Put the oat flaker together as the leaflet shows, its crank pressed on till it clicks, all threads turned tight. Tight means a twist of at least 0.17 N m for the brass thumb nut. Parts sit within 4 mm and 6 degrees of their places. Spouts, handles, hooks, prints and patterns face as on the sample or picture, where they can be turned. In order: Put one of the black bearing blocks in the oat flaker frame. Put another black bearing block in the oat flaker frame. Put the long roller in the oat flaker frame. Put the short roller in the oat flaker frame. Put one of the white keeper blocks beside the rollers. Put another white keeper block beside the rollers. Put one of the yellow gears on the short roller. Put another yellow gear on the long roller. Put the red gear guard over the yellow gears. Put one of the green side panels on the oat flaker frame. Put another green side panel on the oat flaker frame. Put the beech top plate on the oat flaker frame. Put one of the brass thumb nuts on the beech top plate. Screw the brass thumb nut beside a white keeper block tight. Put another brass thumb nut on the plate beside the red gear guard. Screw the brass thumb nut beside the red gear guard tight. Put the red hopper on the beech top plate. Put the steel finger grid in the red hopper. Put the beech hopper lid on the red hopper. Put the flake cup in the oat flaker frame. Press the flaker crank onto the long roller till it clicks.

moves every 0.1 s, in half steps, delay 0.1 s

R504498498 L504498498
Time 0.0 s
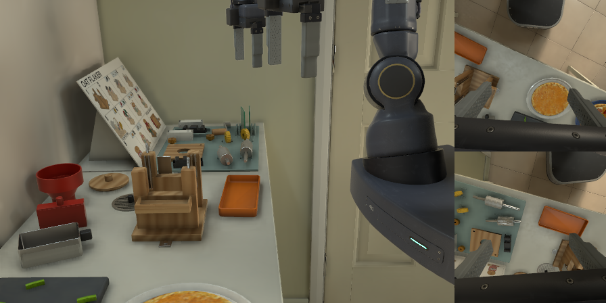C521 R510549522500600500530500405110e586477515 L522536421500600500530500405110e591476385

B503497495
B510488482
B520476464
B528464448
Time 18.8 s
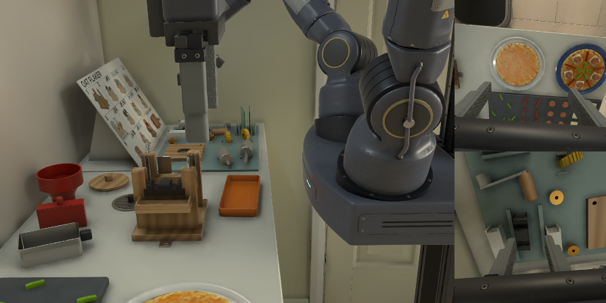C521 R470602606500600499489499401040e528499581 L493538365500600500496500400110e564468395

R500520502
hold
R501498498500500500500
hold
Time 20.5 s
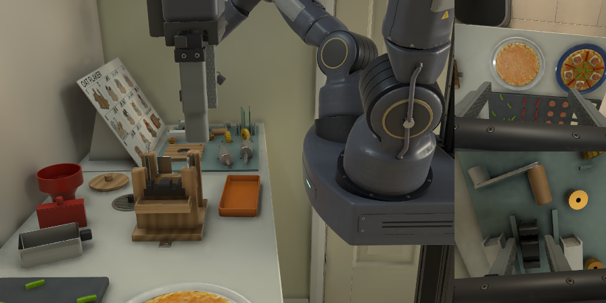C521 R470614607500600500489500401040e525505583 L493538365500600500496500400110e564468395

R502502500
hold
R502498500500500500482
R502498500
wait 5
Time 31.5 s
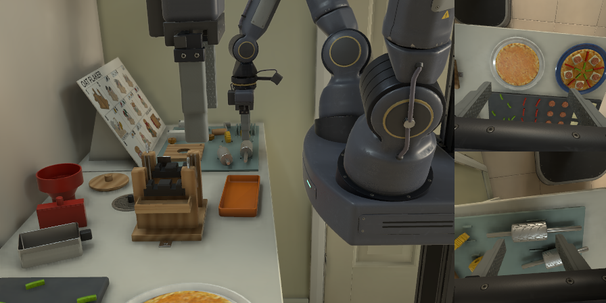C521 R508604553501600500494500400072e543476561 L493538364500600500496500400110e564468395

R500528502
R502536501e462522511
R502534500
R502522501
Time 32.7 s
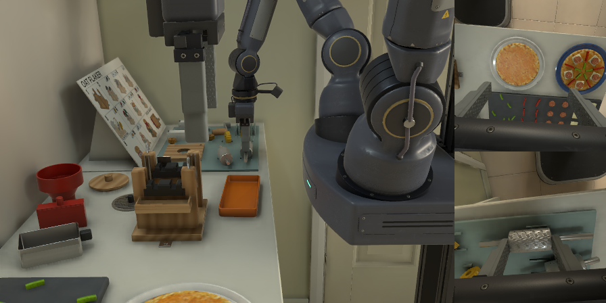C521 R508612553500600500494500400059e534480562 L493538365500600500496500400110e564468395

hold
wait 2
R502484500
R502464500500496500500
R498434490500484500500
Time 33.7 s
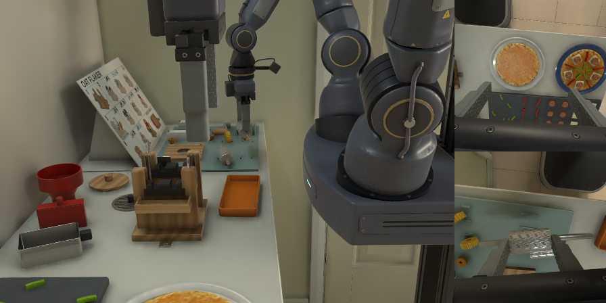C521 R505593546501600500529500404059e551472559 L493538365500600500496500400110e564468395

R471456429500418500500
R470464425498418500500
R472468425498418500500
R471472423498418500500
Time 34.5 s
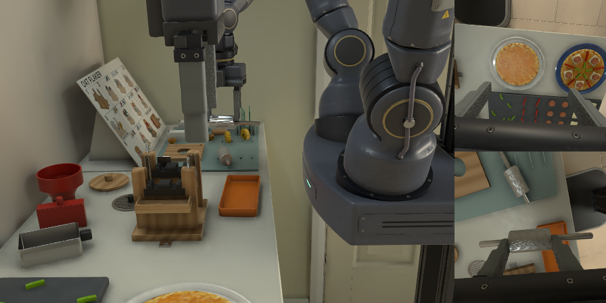C521 R492581515500600500600500490059e539475555 L493538364500600500496500400110e564468395

R469480421500418500500
R468484419500418500500
R469484421498420500500
R471486421498418500500
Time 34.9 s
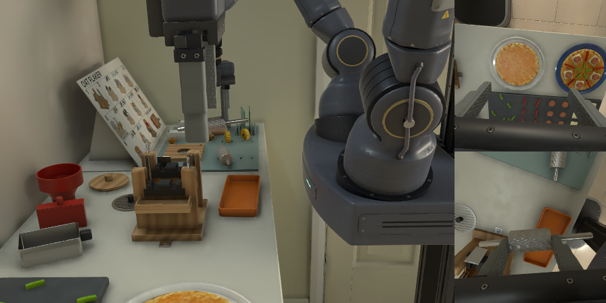C521 R485578498501600500588499548059e526479551 L493538364500600500496500400110e564468395

R471486421499418502500
R470488419498418500500e433542469
R469490421498420500500
R468494419500422500500
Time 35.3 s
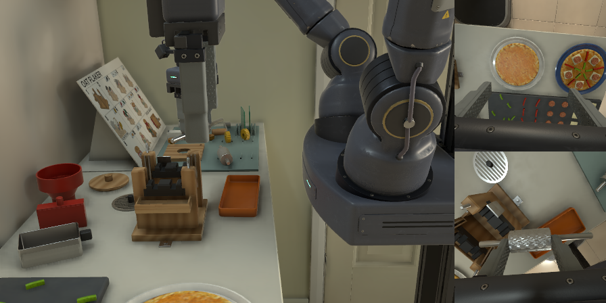C521 R478576481501600500546500589059e512488545 L493538364500600500496500400110e564468395

R468498417500426502500
R471516421498442500500
R474534432498462500500
R484540461498482500500
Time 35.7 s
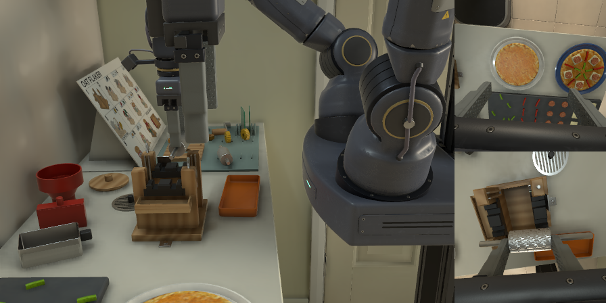C521 R472579465501600500506500600059e501497533 L493538364500600500496500400110e564468395

R494534485
R502518501
hold
hold
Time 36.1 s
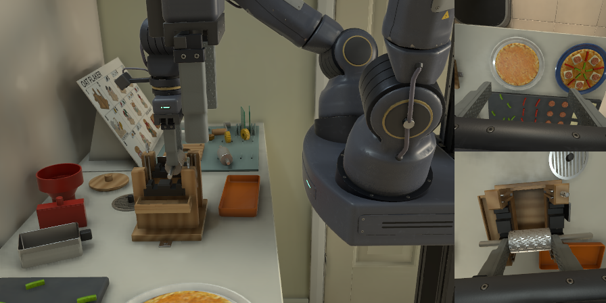C521 R471585462500600500503500600059e499499531 L493538364500600500496500400110e565468395

hold
hold
hold
R503496503
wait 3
R503498503
R503502503500500502500
R503506503
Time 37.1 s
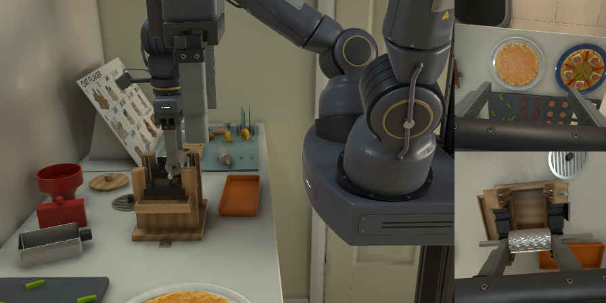C521 R471585463500600500503500600059e499499531 L493538364500600500496500400110e564468395

R502510501
R502520501
R502526501
R503522503
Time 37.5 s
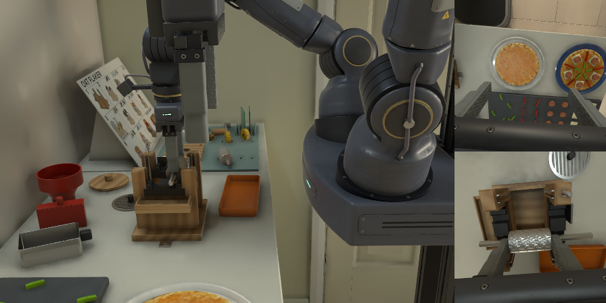C521 R471590463500600500503500600059e498501530 L493538364500600500496500400110e564468395

R503512503
R502504501
hold
hold
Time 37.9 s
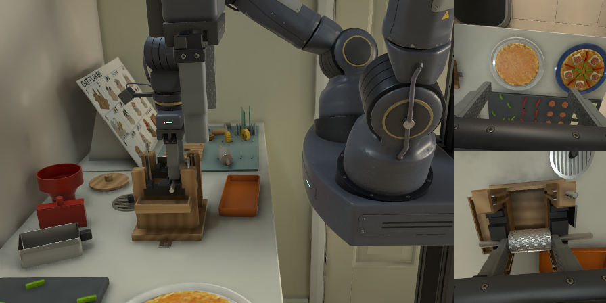C521 R471592463500600500503500600059e497502530 L493538364500600500496500400110e564468395

R502500501500500500510
R502500501500500500505
hold
hold
R500492502
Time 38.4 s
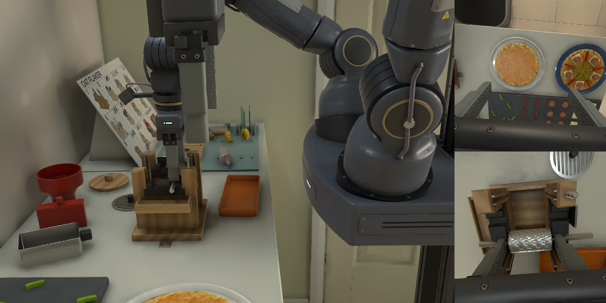C521 R471592463500600500503500600064e497502530 L493538364500600500496500400110e564468395

R502478501
R503462512500502500500
R504450526500506500500
R503454549500524500508
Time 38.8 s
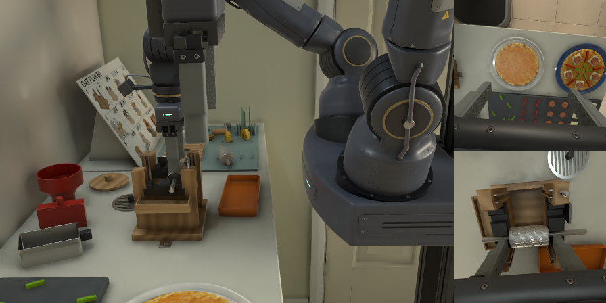C521 R471585465500600500505500600064e500499532 L493538364500600500496500400110e564468395

R507470570500546500500
R509488582500564500500e536470555
R509496580500574500500
R510498576500578500500
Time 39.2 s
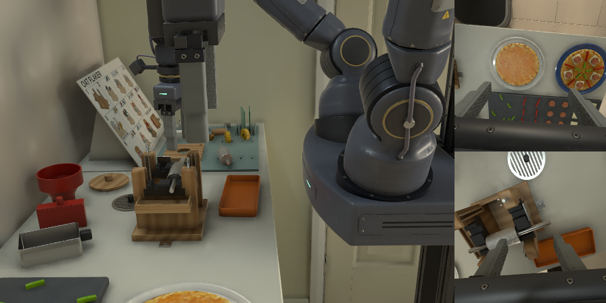C521 R473582480500600500544500590072e508492543 L493538364500600500496500400110e564468395

R509500572500576500500
R511500571500576500500
R513502571500576500500
R515504570500576500500
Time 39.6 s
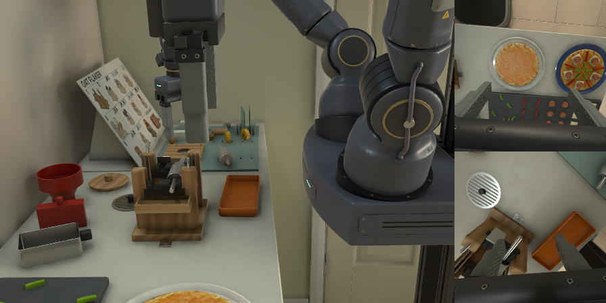C521 R474582494500600500585500553072e517485549 L493538364500600500496500400110e564468395

R515504570500576500500
R515506570500578500500
R515506572500578500500
R517508570500574500500
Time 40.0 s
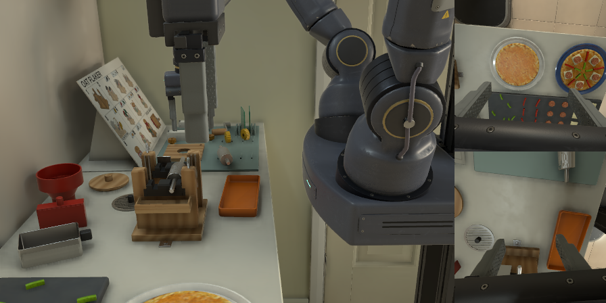C521 R477583509499600500600501500072e525481553 L493538364500600500496500400110e564468395

R519508570500576500500
R520510567500576500500
R522512567500576500500
R526516566500576498500
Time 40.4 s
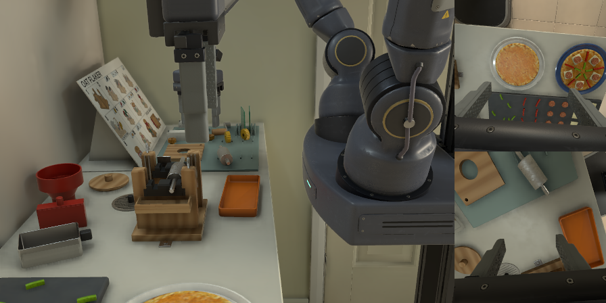C521 R481586523499600500585500448072e533477555 L493538364500600500496500400110e564468395

R528518565500578500500
R531522562500578500500
R537528559500576500500
R538538548500568500500
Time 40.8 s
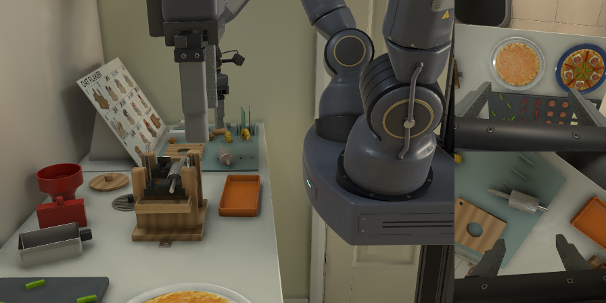C521 R487591536500600500545500410072e538476557 L493538364500600500496500400110e564468395

R540554538500554500500
R533560525500538500500
R517548510502518500500
R507530502
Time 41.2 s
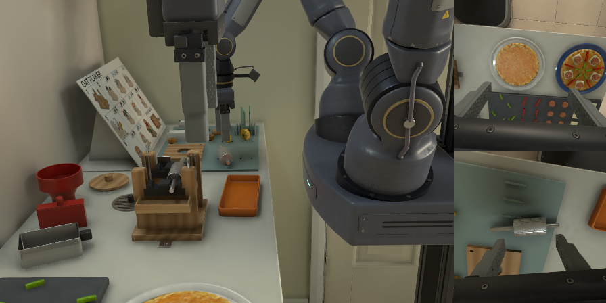C521 R493602541500600500517500401072e534478557 L493538365500600500496500400110e564468395

hold
hold
R502498500
hold
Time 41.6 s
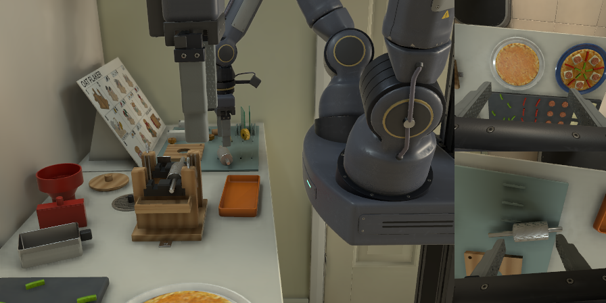C521 R493603541500600500517501401072e532478557 L493538364500600500496500400110e564468395

R502504500
R502510500e492510508
R502522500e481516509
R500534500498500499500e468520504
R500536500e465520498
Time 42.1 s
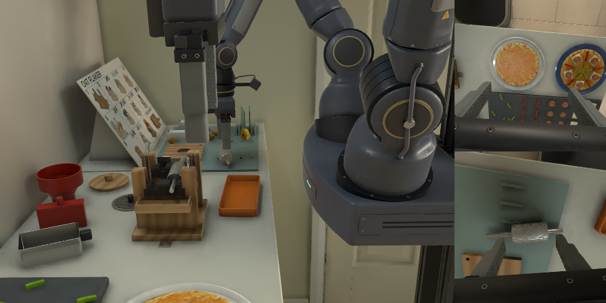C521 R493607541500600500517500402072e528481558 L493538364500600500496500400110e564468395

R502530500e473516498
R502516500
R502506501
hold
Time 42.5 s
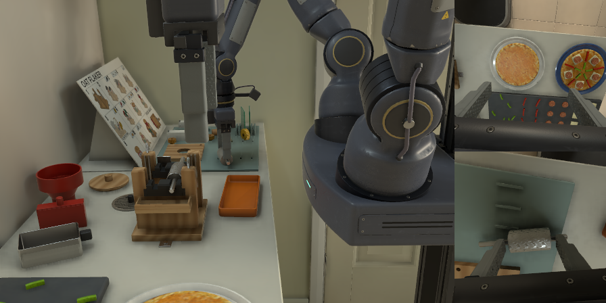C521 R493612541501600500518499402072e524484557 L493538364500600500496500400110e564468395

hold
R502498500500500500478
hold
hold
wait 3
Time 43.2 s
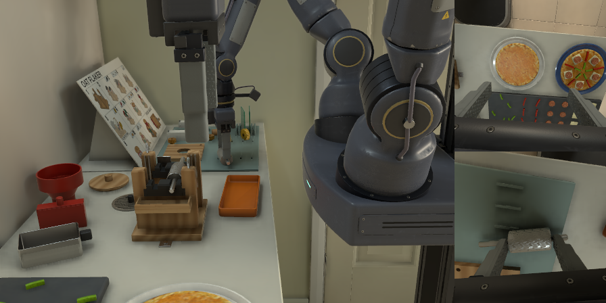C521 R493612541501600500517499402059e524483557 L493538364500600500496500400110e564468395

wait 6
R502500500
hold
hold
R502484500
R501466496500496500500
R494438485500480502500
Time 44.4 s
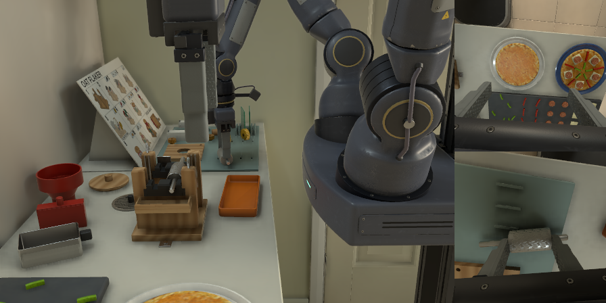C521 R493610541501600500518499402059e527482558 L493538365500600500496500400110e564468395

R491418471500462502500
R484420459500444500500
R481432447500428500500
R477446440500418500500
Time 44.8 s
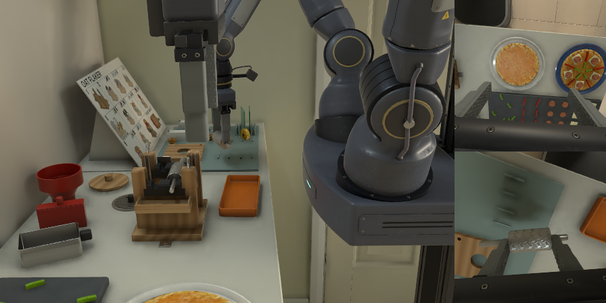C521 R490595534501600500547500412059e536477557 L493538364500600500496500400110e564468395

R477454440498420500500
R476460436498418500500
R476464434500420500500
R475468430500418502500
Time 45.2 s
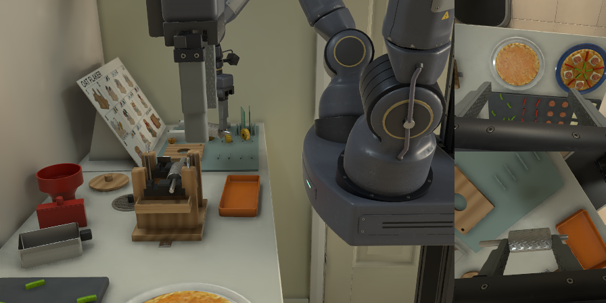C521 R485587521501600500588499453059e533478555 L493538364500600500496500400110e564468395

R473472430500420502500
R475476430498418500500
R475476428498418500500
R473480430500420500500
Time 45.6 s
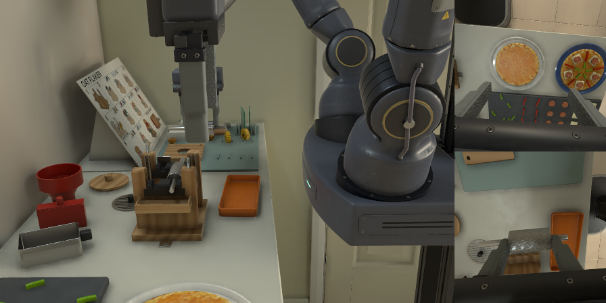C521 R480581506501600500599499510059e525481553 L493538364500600500496500400110e564468395

R473482428500420502500
R472486425498418500500e443534479
R474486426498418500500e443536477
R475490428500420500500
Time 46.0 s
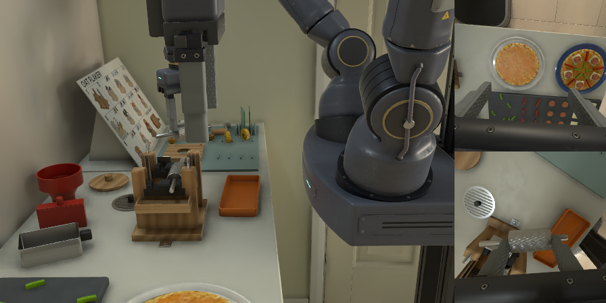C521 R473578491501600500577499564059e514487548 L493538364500600500496500400110e564468395

R475492428500420502500
R472494425499420502500
R471498423498422500500
R471512423500438500500
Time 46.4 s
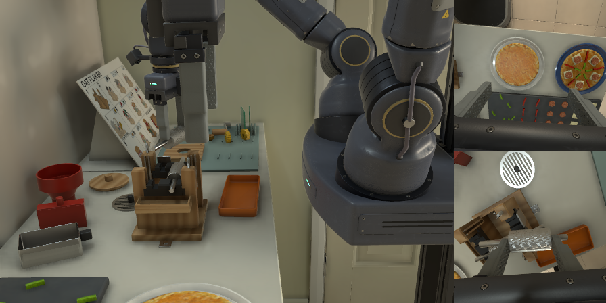C521 R467577475500600500530500595059e503495538 L493538364500600500496500400110e564468395

R474524424500458500500
R483532453498478500500
R494530483
R501518504
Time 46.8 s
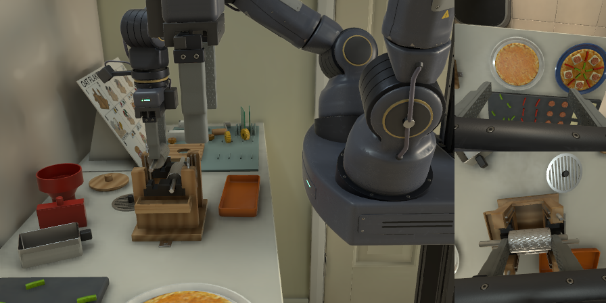C521 R462583462501600500503500600059e497503529 L493538364500600500496500400110e564468395

hold
hold
hold
R502498501
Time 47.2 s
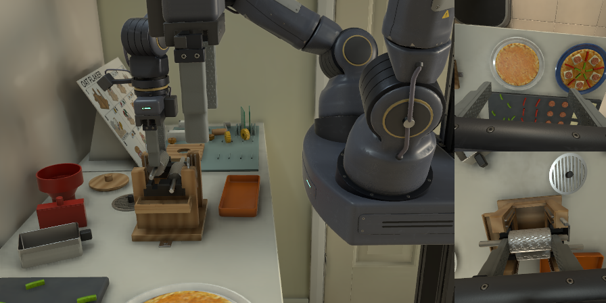C521 R463585463500600500503500600059e497503530 L493538364500600500496500400110e564468395

R503502503500502502500
R503506503
R502510501
R502518501
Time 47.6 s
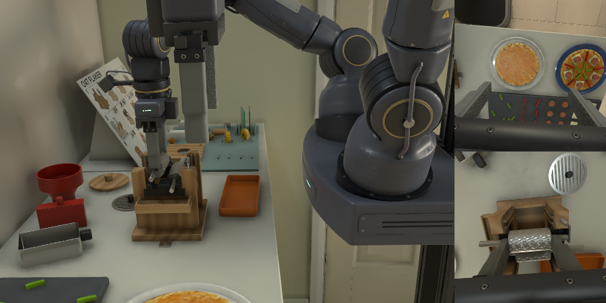C521 R463586463500600500504500600059e496503529 L493538364500600500496500400110e564468395

R503526503
R503522503
R502514501
hold
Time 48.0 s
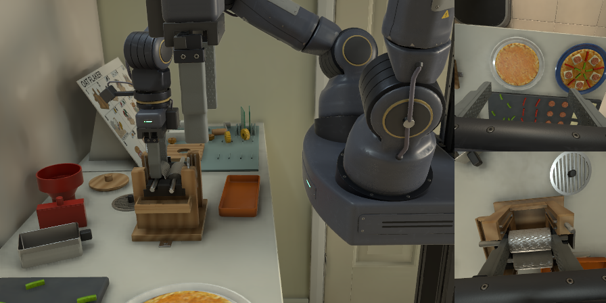C521 R463591463500600500504500600059e495505529 L493538364500600500496500400110e564468395

hold
hold
R502500501500500500510
R502500501500500500505
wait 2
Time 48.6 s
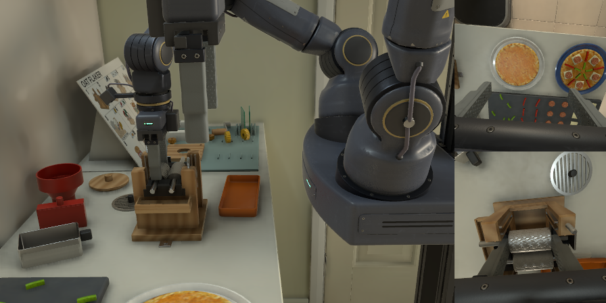C521 R463592463500600501504499600064e495505529 L493538364500600500496500400110e564468395

R502490501
R502476501
R503456512500502500500
R501438531500508500500e520474530
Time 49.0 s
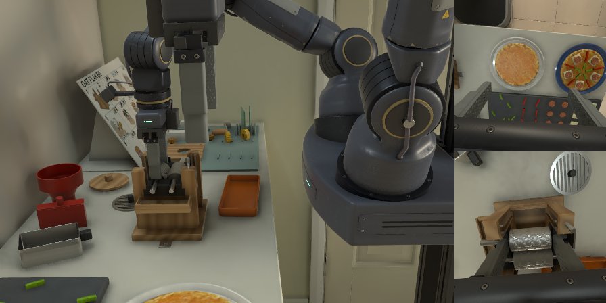C521 R463589463500600501504499600064e496503529 L493538364500600500496500400110e564468395

R501438555500520500476
R499452582498536500500
R500468595500550500500
R501480597500560500500
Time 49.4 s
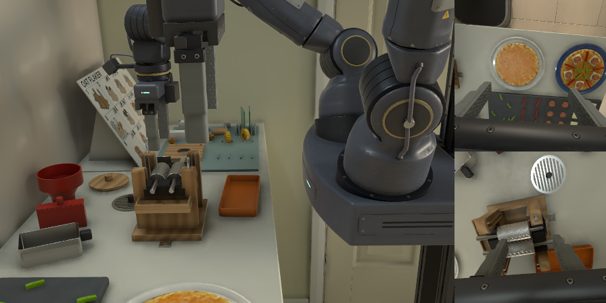C521 R462578476499600500523500597063e504496541 L493538364500600500496500400110e564468395

R501486590500564500500
R501490590500566500500
R501492590500566500500
R499494591500566500500
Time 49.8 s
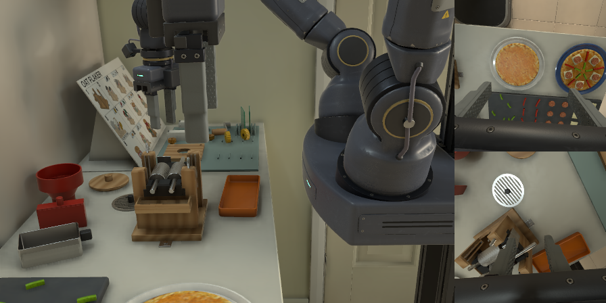C521 R462575494499600500563500577040e513489551 L493538364500600500496500400110e564468395

R499496591500566500500
R501498590500566500500
R501500588500564500500
R501502588500564500500e529492528
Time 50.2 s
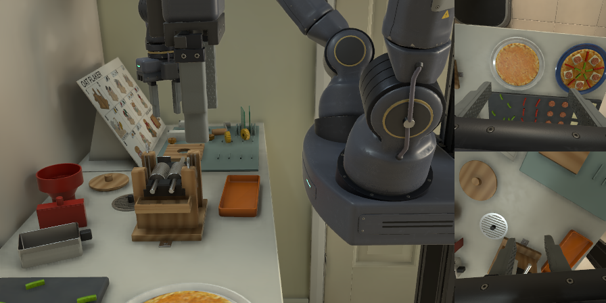C521 R462575513499600500592501539040e521485557 L493538364500600500496500400110e564468395

R501504588500564500500
R501506588500564500500
R501508588500564500500
R501510588500564500500
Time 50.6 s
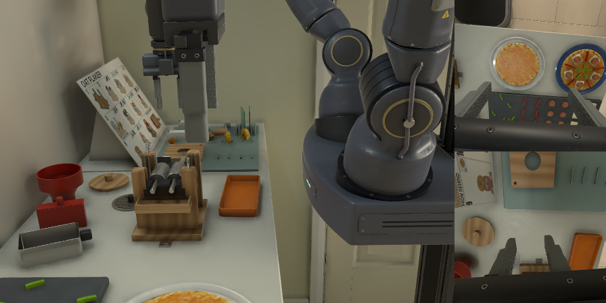C521 R461576531499600500600501494040e527484562 L493538364500600500496500400110e564468395

R501510588500566500500
R500512586500564500500
R500514586500564500500
R500518586500566500500
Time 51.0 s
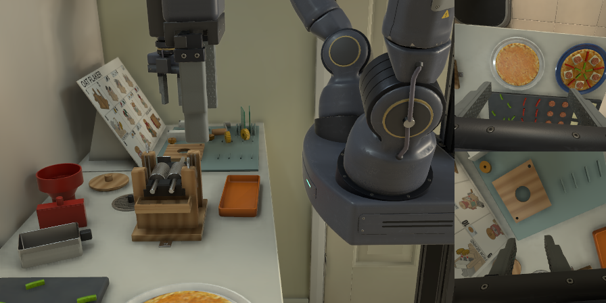C521 R461579549500600500586500449040e530484564 L493538364500600500496500400110e564468395

R500520586500566500500
R500524584500566500500
R500528584500566500500
R499530582500564500500
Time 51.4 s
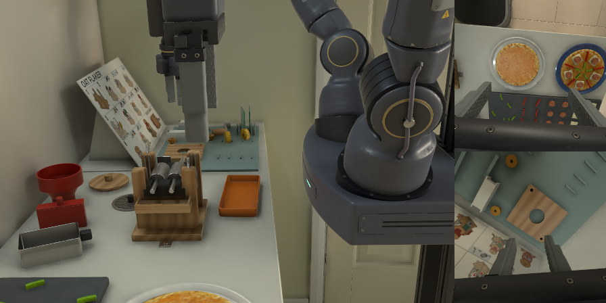C521 R461583567500600500553500415040e529486567 L493538365500600500496500400110e564468395

R499536582500562500500
R502544584500562500500
R502558578502554500500
R500570568502538500500
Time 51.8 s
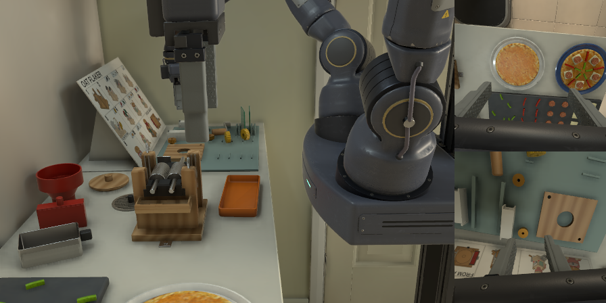C521 R460592584500600499511499401040e525492571 L493538365500600500496500400110e564468395

R499568546500522500500
R502554524
R503530505500502502500
hold
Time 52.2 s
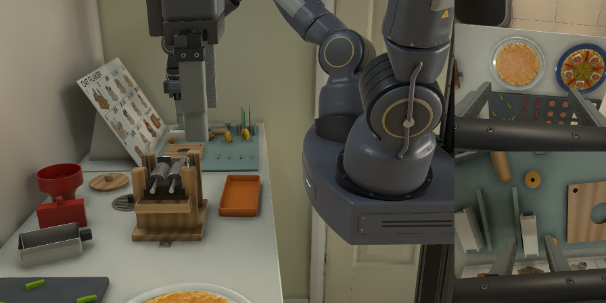C521 R460605592500600499497499400040e520499575 L493538365500600500496500400110e564468395

R502500500
R500498500
hold
R502502500
